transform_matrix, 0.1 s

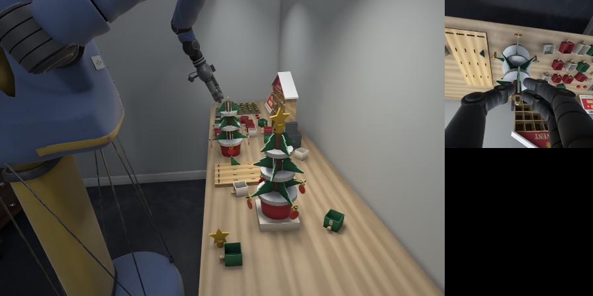R 601 217 311, 40 0 -92, 15 99 7, 13, tips 0 -18 177, 15 17 178, -15 17 178. Base. Camera 356 -969 611, 18 88 -43, 97 -23 -6
matrix: -0.903 0.152 0.401 0.601 0.167 0.986 0.004 0.217 -0.395 0.071 -0.916 0.311; gripper: 0.013; thumb: 0.000 -0.018 0.177; index: 0.015 0.017 0.178; middle: -0.015 0.017 0.178
base: 0.000 0.000 0.000

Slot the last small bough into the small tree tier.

matrix: -0.917 0.031 0.397 0.600 0.056 0.997 0.053 0.207 -0.394 0.071 -0.916 0.319; thumb: 0.000 -0.019 0.177
